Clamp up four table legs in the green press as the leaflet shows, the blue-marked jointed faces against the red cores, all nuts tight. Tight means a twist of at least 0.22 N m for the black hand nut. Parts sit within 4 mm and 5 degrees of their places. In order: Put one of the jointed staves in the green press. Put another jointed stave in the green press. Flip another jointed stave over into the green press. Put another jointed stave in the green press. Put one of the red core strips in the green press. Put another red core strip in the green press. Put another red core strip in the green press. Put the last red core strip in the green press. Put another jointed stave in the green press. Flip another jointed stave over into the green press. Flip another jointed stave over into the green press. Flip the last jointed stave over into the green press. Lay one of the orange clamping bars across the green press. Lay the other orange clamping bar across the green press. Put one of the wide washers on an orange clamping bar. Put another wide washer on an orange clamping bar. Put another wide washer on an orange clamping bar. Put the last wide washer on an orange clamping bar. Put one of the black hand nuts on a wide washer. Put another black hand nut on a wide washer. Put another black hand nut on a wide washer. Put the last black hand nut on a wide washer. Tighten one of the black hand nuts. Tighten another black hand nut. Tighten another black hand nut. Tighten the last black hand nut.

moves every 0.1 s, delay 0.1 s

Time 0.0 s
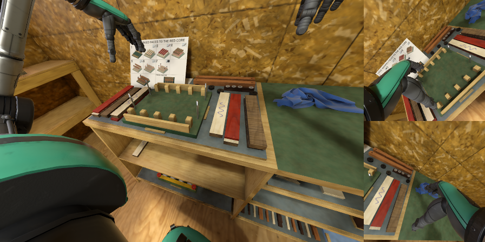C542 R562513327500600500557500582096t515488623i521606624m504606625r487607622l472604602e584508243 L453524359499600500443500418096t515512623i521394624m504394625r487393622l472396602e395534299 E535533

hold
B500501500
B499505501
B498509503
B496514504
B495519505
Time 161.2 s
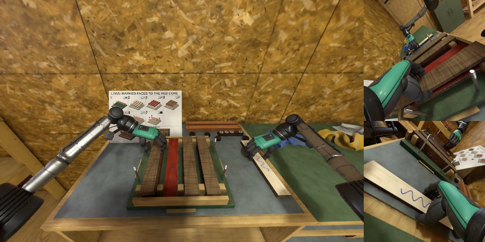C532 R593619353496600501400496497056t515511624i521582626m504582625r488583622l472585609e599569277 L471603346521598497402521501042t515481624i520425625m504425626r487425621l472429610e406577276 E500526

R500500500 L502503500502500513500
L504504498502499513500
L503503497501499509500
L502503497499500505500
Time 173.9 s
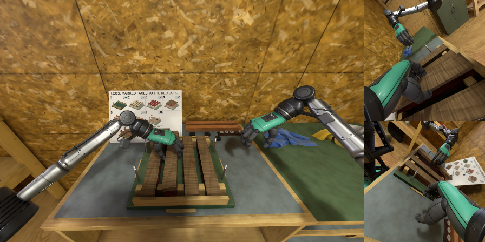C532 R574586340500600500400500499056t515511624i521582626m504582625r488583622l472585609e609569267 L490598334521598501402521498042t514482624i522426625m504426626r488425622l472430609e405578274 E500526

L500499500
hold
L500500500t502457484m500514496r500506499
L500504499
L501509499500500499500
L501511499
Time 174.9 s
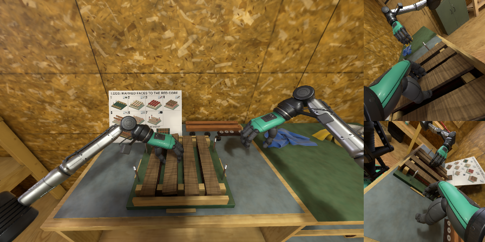C532 R574586340500600500400500499056t515511624i521582626m504582625r488583622l472585609e609569267 L489603334522598501402522498042t514482624i522426625m504425626r487425622l472430609e405580273 E500526

L502505498502500513500t503457484
L504505497502500513500
L503504497501500509500
L502503498499500505500
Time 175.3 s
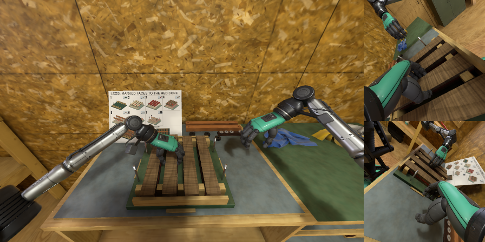C532 R574586340499600500400499499056t515511624i521582626m504582625r488583622l472585609e608569267 L489605333507600504400507498042t514482624i522426625m504425626r487424622l472430609e405578275 E500526

L501502499498500502500
L501501500498500500500
hold
L500501500499500500500
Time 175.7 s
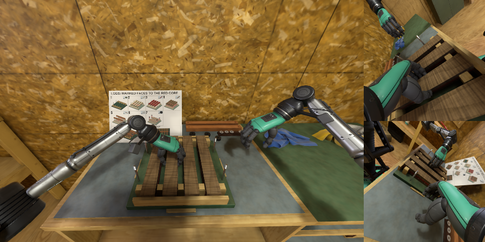C532 R574586340500600500400500499056t515511624i521582626m504582625r488583622l472585609e609569268 L490606333505600501400505498042t514482624i522426625m504425626r487424622l472430609e407577277 E500526

Lt504457484
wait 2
Lt502477495i499512498m500507499r500503499
Lt499500500i500501500m500501500r500500501
Lt500501500i500499500m500499500r500499500l500499500
L500501500t500501500i500498500m500498500r500498500l500498500
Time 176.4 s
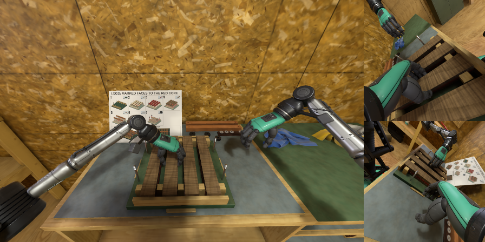C532 R574586340500600500400500499056t515511624i521582626m504582625r488583622l472585609e609569268 L490606333504600501400504498044t514484625i521425626m504425626r487424622l472430609e407577277 E500526

Lt500501500i500498500m500498500r500497500l500497500
Lt500501500i500497500m500497500r500497500l500496500
Lt500507499i500493500m500492499r500492500l501491500
Lt501505500i500495500m500491499r500495500l500489500
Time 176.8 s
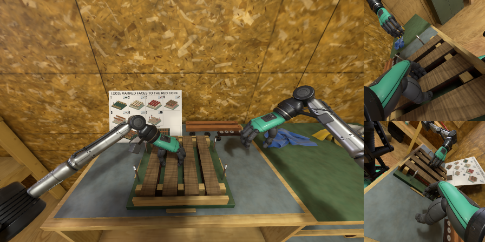C532 R574586340500600500400500499056t515511624i521582626m504582625r488583622l472585609e609569268 L490606333504600500400504498048t514486625i521423626m504423626r487421622l472427609e407577277 E500526

Lt501502500i500498500m500491499r500498500
Lt501498500r500502500
L501494500t500498500
L501483499m500495501
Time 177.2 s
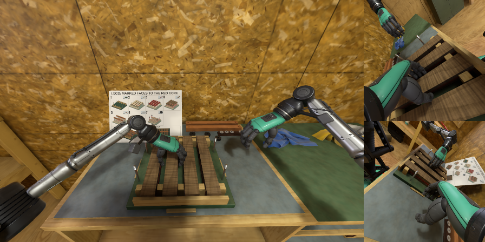C532 R574586340500600500400500499056t515511624i521582626m504582625r488583622l472585609e609569268 L490606333505600500400505497057t515490624i521418626m504417624r487417622l472416609e407577277 E500526

L496469499t500499500m500498501
L487458500m500504500
L473460501m500506500e486480501
L458473502500500501500
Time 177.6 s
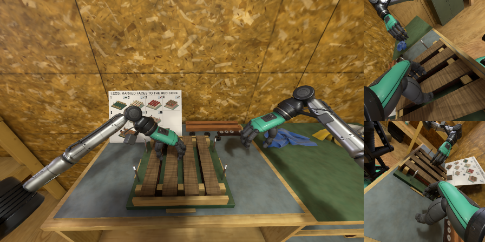C532 R574586340499600500400499499056t515511624i521582626m504582625r488583622l472585609e608569268 L486593333505600501400505497057t515488624i521418626m504415625r487418622l472416609e404572278 E500526

L446486503
L442494502499501501500
L442497503499501502500
L442499503
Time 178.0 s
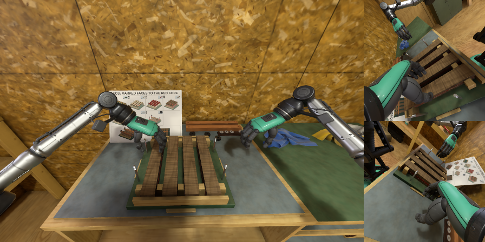C532 R574586340499600500400499499056t515511624i521582626m504582625r488583622l472585609e609569268 L468587334504600501400504498055t515488624i521418626m504418625r487418622l472416609e397568273 E500526

L442499503
L442499503500500502500
L444498503
L447498503e488489489
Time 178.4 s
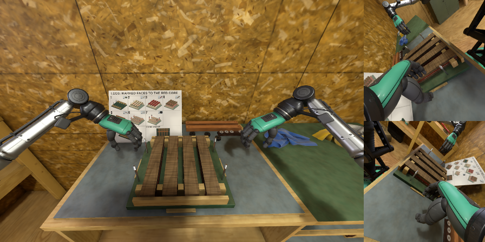C532 R574586340499600500400499499056t515511624i521582626m504582625r488583622l472585609e609569268 L444587335502600501400502498055t515488624i521418626m504418625r487418622l472416609e389565265 E500526

L455498502499500501500e491490492
L468498501
L482499501
L493499501500500501500
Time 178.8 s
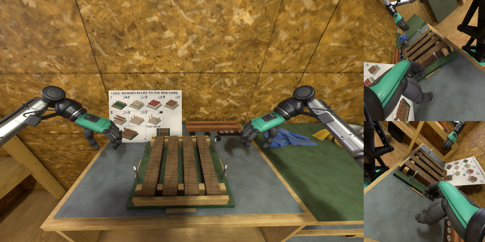C532 R574586340500600500400500499056t515511624i521582626m504582625r488583622l472585609e609569268 L426586336501600500400501498055t515488624i521418626m504419625r487418622l472416609e385562262 E500526

hold
hold
hold
R500499499
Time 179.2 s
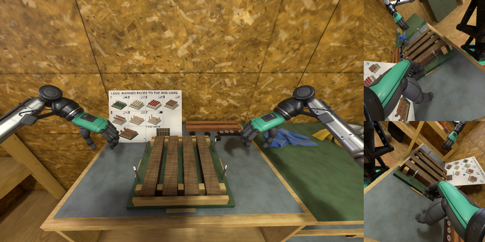C532 R574586340500600500400500499056t515511624i521582626m504582625r488583622l472585609e609569268 L424586336500600500400500498055t515488624i521418626m504419625r487418622l472416609e385562262 E500526

hold
Re502503502 L500499499e499504501
R500499500e502507504 Le499508503
Re502511506 Le498512505
Re502512507 L500497501e499513506
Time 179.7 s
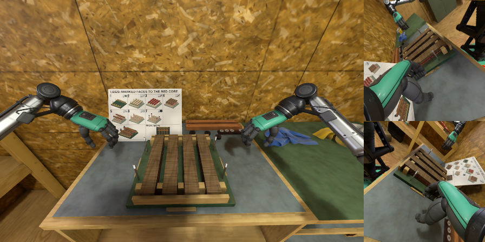C532 R574584339500600500400500499056t515511624i521582626m504582625r488583622l472585609e609567267 L424584335500600500400500498055t515488624i521418626m504419625r487418622l472416609e385561261 E500526

Re501515508 L500498500e499515507
Re501516509 Le499516507
Re501516509 Le499517508
Re501516510 Le499517509
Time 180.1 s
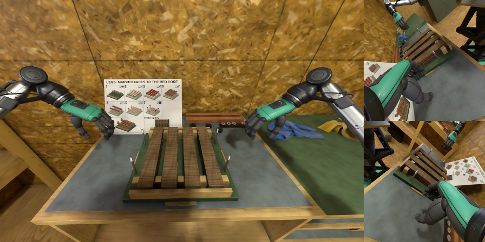C534 R574575335499600500400499499056t515511624i521582626m504582625r488583622l472585609e610564266 L424574331500600500400500498055t515488624i521418626m504419625r487418622l472416609e384558260 E500526

Re501516511 Le499518509
R500499500500500499500e500516511 Le500518510
R500499500e500515511 L500500500e500517510
Re500513509 Le500514509
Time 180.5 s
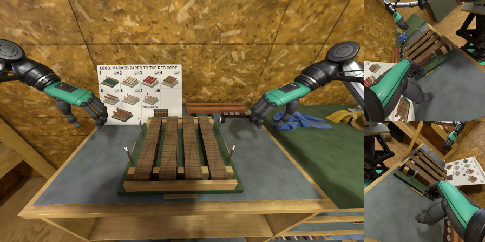C537 R574563330500600500400500499056t515511624i521582626m504582625r488583622l472585609e610560265 L424563326500600500400500498055t515488624i521418626m504419625r487418622l472416609e384554258 E500526

R501501500e500512508 L500501499e500513507
Re500509506 Le500510506
R500501500
hold
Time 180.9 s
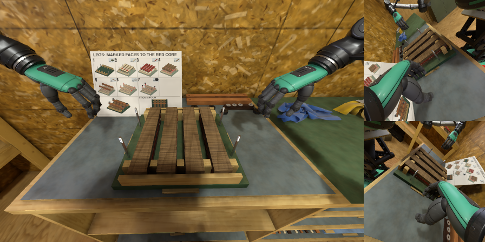C539 R574555326500600500400500499056t515511624i521582626m504582625r488583622l472585609e610556265 L424555322500600500400500498055t515488624i521418626m504419625r487418622l472416609e384551257 E500526

hold
R500501499
hold
hold
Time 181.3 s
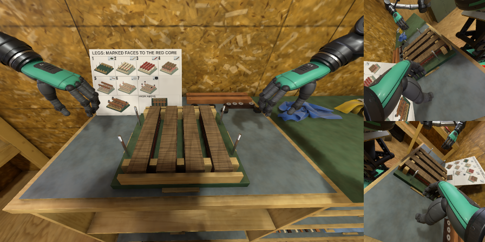C539 R574554326500600500400500499056t515511624i521582626m504582625r488583622l472585609e610556265 L424554322500600500400500498055t515488624i521418626m504419625r487418622l472416609e384550258 E500526

hold
R496500506500505501500t500505500i500495500m500495500r500495500l500496500 L494499499500497500500
R492499513501510502500e503495500 L487498498500493500500
R487499520502515502500t500505500i500495500m500495500r500495500l500496500e506490498 L479497497500488500500
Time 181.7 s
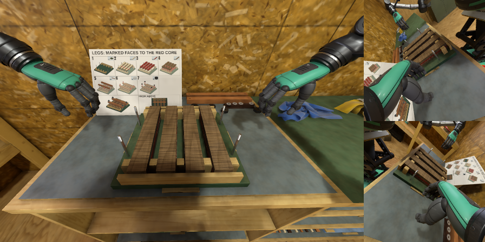C539 R574554326500600500400500502053t515512624i521581626m504581625r488582622l472583609e610556265 L423554322500600500400500497055t515488624i521418626m504419625r487418622l472416609e383550257 E500526

R486499524503518502500t500499500i500499500m500499500r500496500l500496500e504491499 L475496496500485501500
R484498526503519503500t501510499i500494499m500498500e499496503 L472494496500484501500
R484499527503519503500t500501500i500498500l500499500 L472494496500484500500
R485500528503520503500t500507500i500495500m500498500 L474496497500485500500
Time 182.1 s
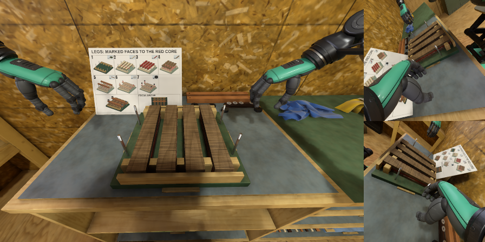C539 R568553335497600503403496524044t515517624i521576625m504577625r488576622l472578609e611552265 L413552320499600500402499478055t515488624i521418626m504419625r487418622l472416609e379548250 E500526

R485500529504520503500t499498500i500501500 L476496497501486500500
R486500528504520503500 L482497498500489500500
R486501529504519503500t500497500l500499500e490506509 L488497498500493500500
R487502530503520502500
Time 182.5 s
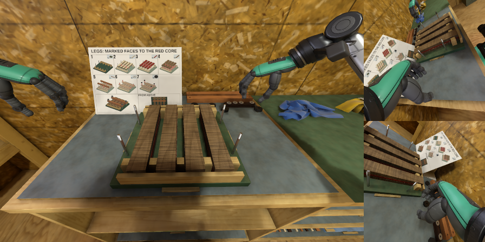C539 R562553347494600508414491550039t515520624i521574625m504575625r488575622l472578609e608553268 L404550319500600500409500459055t515488624i521418626m504419625r487418622l472416609e376545242 E500526

R488504532503520502500 L498500500
R489504532504520503500
R490505532504520503500
R491506533504520503500
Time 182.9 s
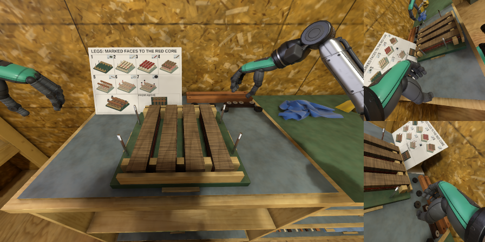C539 R558554360493599513431486571041t515519624i521574625m504575625r488575622l472577609e604554272 L402549319500600500410500457055t515488624i521418626m504419625r487418622l472416609e375545241 E500526

R492507535503520502500
R493508536503520502500
R494509537504520502500 L500500500500499500500
R496510537504520503500
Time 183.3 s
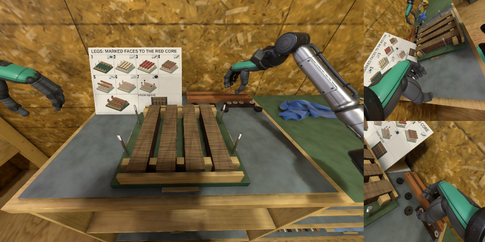C539 R554557374494598518453481586041t515519624i521574625m504575625r488575622l472577609e597554277 L402549319500600500410500457055t515488624i521418626m504419625r487418622l472416609e375545241 E500526

R496511538504520503500
R496511538504520502500
R496513537503519502500
R496522533503517502500
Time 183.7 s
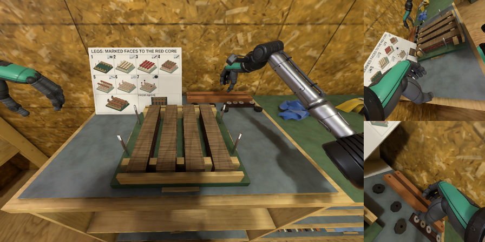C539 R553561389496597524479476595041t515519624i521574625m504575625r488575622l472577609e588554283 L402549319500600500410500456055t515488624i521418626m504419625r487418622l472416609e375545241 E500526

R497529528503515502500
R498530517502510501500
R499523507
R500513501
